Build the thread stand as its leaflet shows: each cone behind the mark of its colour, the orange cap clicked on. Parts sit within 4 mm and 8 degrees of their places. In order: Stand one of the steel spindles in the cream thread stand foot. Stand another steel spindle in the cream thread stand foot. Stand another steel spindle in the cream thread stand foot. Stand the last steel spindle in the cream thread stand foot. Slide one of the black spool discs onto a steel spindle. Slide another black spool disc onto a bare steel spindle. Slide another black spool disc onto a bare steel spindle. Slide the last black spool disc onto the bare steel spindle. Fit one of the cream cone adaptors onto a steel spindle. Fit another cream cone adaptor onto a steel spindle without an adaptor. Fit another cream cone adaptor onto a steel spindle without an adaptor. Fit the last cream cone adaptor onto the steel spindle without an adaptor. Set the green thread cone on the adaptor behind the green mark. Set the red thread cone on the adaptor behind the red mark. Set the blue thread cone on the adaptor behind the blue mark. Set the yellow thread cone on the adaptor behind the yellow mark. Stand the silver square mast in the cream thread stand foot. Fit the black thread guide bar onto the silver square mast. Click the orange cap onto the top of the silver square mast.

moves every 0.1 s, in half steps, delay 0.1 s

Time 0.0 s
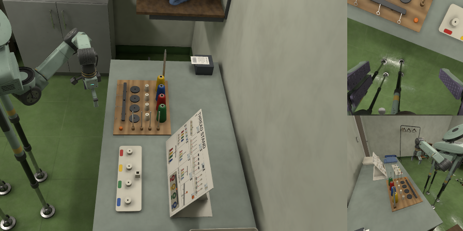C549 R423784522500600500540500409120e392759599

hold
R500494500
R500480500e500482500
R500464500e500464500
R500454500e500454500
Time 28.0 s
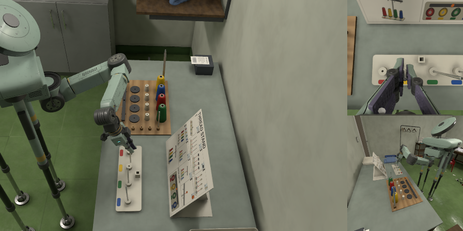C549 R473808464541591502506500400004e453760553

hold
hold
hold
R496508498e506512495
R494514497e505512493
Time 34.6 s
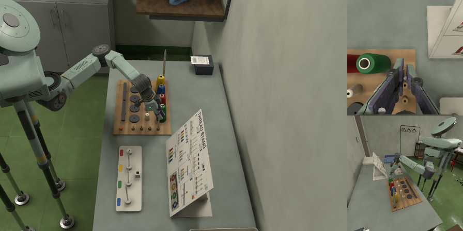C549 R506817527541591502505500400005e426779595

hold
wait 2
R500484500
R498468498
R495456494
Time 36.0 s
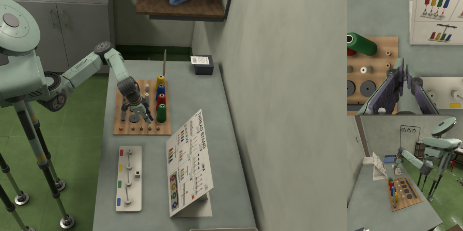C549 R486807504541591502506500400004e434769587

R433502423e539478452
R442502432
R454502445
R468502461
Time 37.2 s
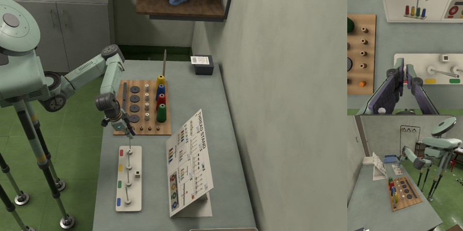C549 R471809486540591502506500400004e443763575

R498514498
R500514500
R500514500
R500514500
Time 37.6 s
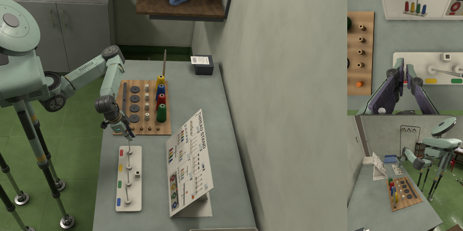C549 R470813486540591502506500400004e443764575

R500516500
R500518500
R500516500
R500510500
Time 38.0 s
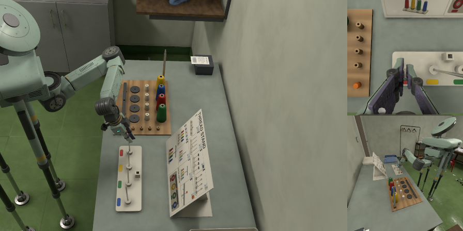C549 R470816486540591502506500400004e443766575

hold
hold
R500502500500500500516
hold
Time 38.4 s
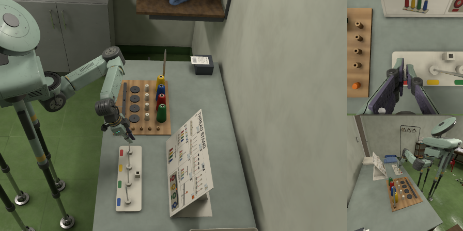C549 R470816486541591502506500400006e444766575

hold
hold
hold
hold
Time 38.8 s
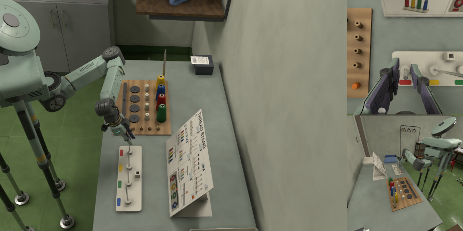C549 R470816486541591502506500400022e444766575

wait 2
R494482501500500500510
R486460500
R476438503
R473428509500500500536e486472503
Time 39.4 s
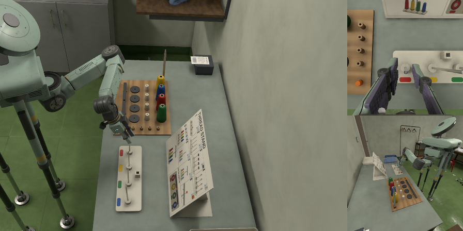C549 R468809486541591502506500400032e442762575

R481440532501500506500e477490525
R492462559499500512500e461506548
R504492588500500516500e434506574
R511518601500500518500e424518581
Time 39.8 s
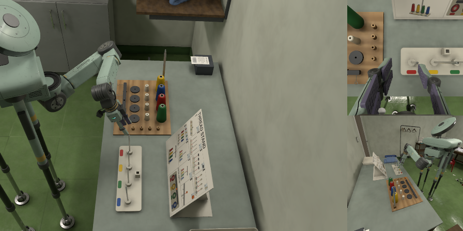C549 R466800497535594502505500400059e434761584

R513542603500500522500e430536574
R513556597498500522500e428532564
R510564593498498522500e433530554
R508564592500498520500e444542544
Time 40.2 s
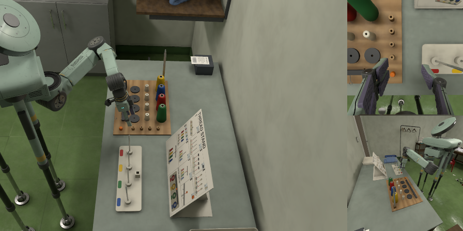C549 R468811518520598501505499400064e419768598

R510564593500500520500e452550537
R510562587500500520500
R509556580500500518500
R507544564502500514500
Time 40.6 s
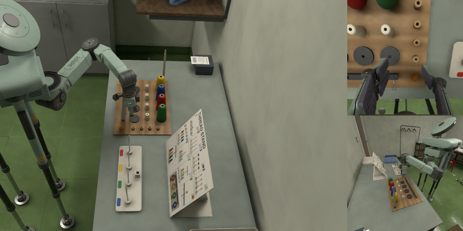C549 R470824536505600500505499400064e410778605

R505532548501500510500
R503520530501500506500
R502510514
hold
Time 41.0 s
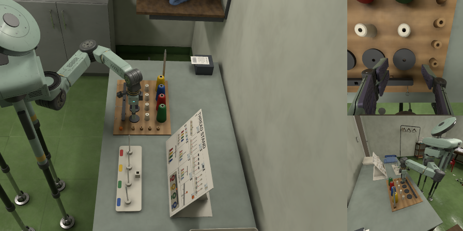C549 R471829543500600500505500400064e407781606

hold
hold
R502518500
R502536500
R502546500
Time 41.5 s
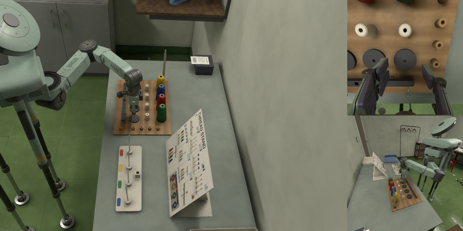C549 R471831543500600500505500400064e407783606

R500544500
R500532500
R500520500
R500510500
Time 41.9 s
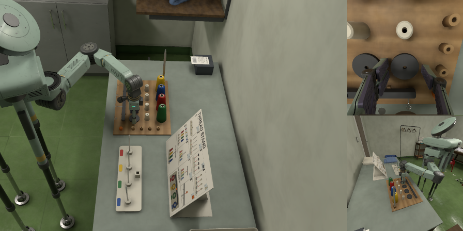C549 R471839543500600500505500400064e407786607

hold
hold
R500500500500500500485
hold
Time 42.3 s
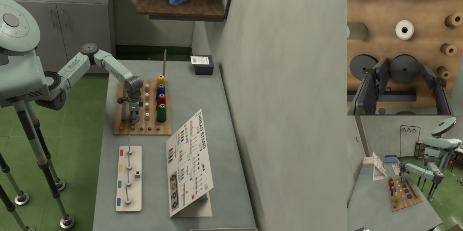C549 R471840543500600500505500400061e407787607

hold
hold
hold
hold
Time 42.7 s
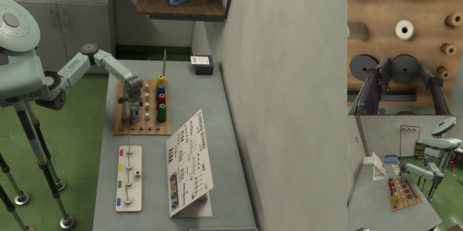C549 R471840543500600500505500400056e407787607

R500500500500500500492
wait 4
R500480500
R501458494
R501436474
R505424449
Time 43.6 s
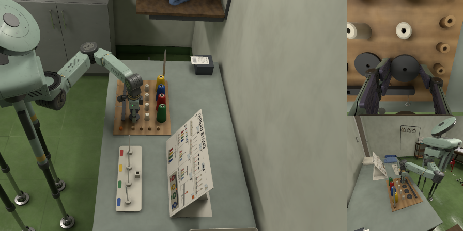C549 R471832541500600500505500400056e409782606

R506424429
R507428415e560434457
R506432409e555418450
R506432407e556426444
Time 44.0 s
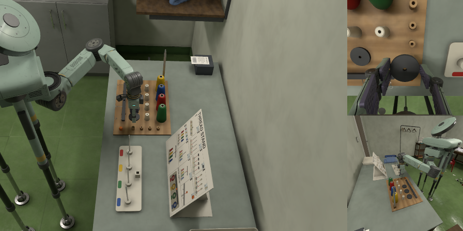C549 R473817524500600500505500400056e420768597

R506434409e556444442
R508438407
R507446401
R507458397e566480422
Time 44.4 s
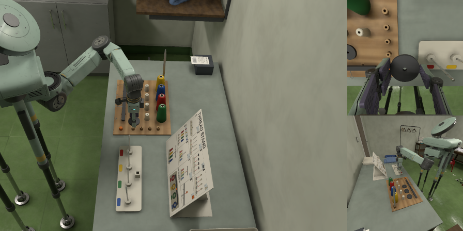C549 R474804505500600500505500400056e433758584

R508474388
R510488386
R510496388
R510500384
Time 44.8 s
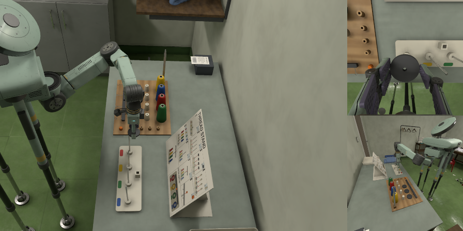C549 R476800481500600500505500400056e446754564

R508502388
R508502385
R510502386
R510502388
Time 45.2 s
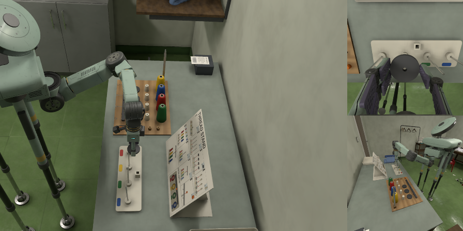C549 R478800454499600501505501400056e454753543

R510500388
R508500390
R508502403
R507502417
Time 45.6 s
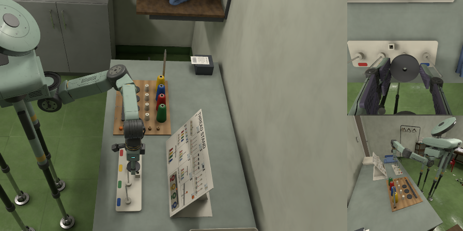C549 R479801435499600501505501400056e457754521

R508502443
R506502463
R504502483
hold
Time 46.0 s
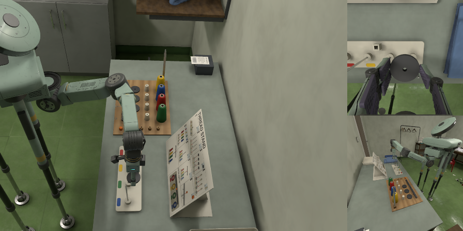C549 R480801426500600500505500400056e456755512

hold
hold
R491500489
R480500478
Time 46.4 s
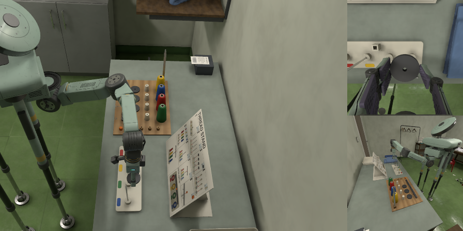C549 R479801425500600500505500400056e456755511

R470502469
R468502467
R475506473
R486508485
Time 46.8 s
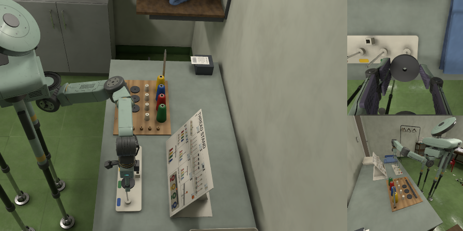C549 R473801419500600500505500400056e455755506

R495512494
R498512498
R500512500
R500510502
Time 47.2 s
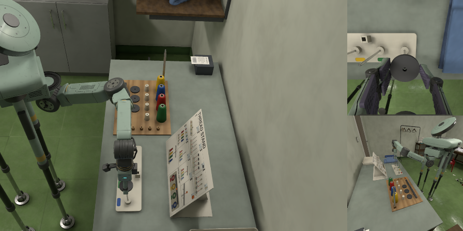C549 R473804418500600500505500400056e456756506

hold
R500502500
hold
hold
R500508500500500500508
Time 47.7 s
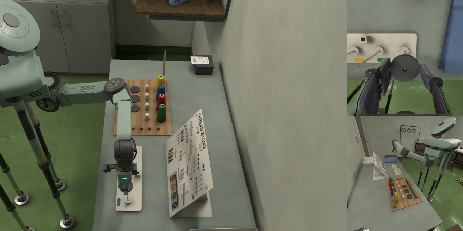C549 R473805418500600500505500400056e456756506

R500518500
R502524500
R502528500498500504500
R502538502500500514500
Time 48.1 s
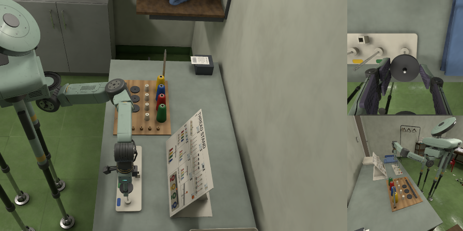C549 R473809418499600500505500400056e457759507

R504550502499500524500
R508560501497500530500
R508564501497500532500
R506564501499500530500
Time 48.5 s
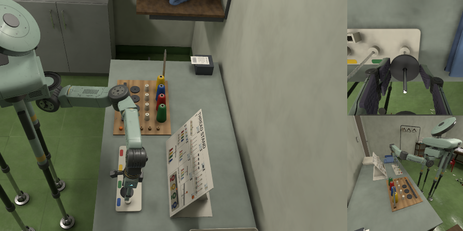C549 R474821418479598499505500400056e460770505

R504564500499500524500
R502556500499500512500
R502546500
R502532500
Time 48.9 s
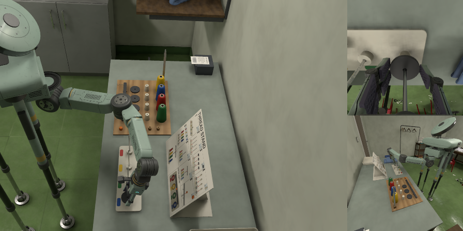C549 R475832418468595498505500400056e461778504

R500520500
R500508500
hold
R502500500500500502500
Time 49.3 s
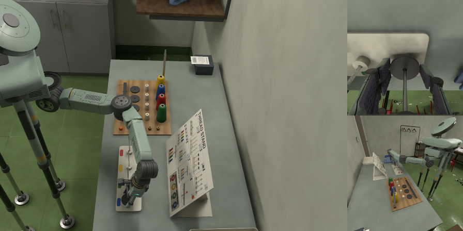C549 R475835418469595498505500400056e461780504

hold
R500500500
hold
hold
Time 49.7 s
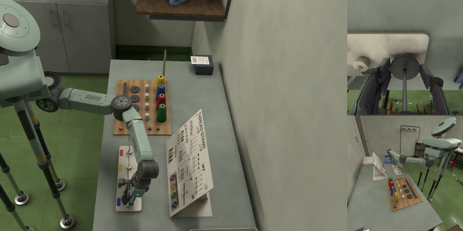C549 R475835418468595498505500400056e461780503

hold
R498500500
hold
hold
hold
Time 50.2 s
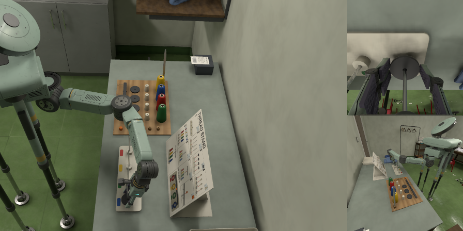C549 R475835418468595498505500400056e461780504

R500500500500500500512
hold
hold
hold
hold
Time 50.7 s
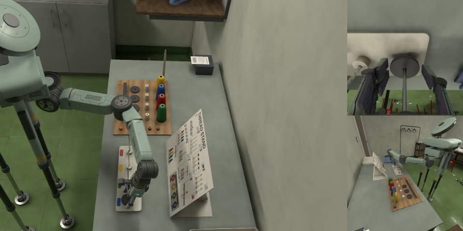C549 R475835418468595498505500400068e461780504

hold
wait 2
R500482500
R500458500
R500432500499500494500
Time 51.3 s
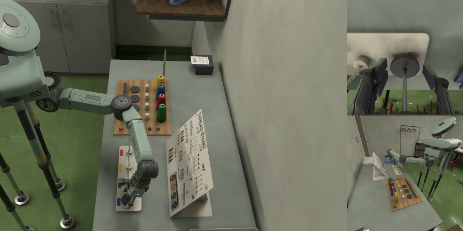C549 R475833418468595498505500400068e461778503

R500412500500500486500e490440505
R498398502501500476500e485420510
R499394506503500470495
R497404526503500472500
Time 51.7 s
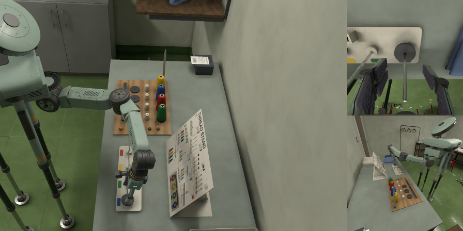C549 R475814419480598498505500400068e458763505

R498426553502500480500
R497454583501500488500
R497482603
R496496615
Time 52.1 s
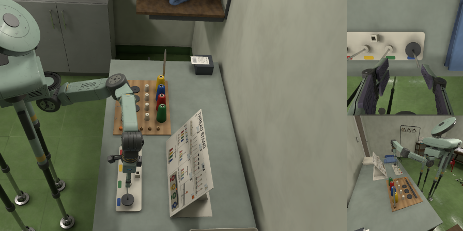C549 R474800431494600499505500400063e457754522

R496500615500500500500
R496502613
R497502617
R497502617502500502500
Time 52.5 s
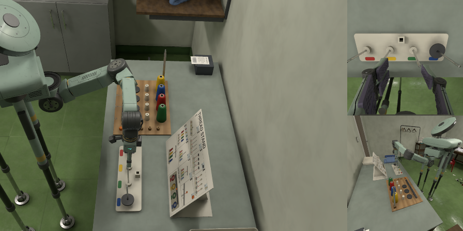C549 R473800455495600499505499400063e454754545

R496502615
R496500615502500500500
R497500617e450506598
R497504619
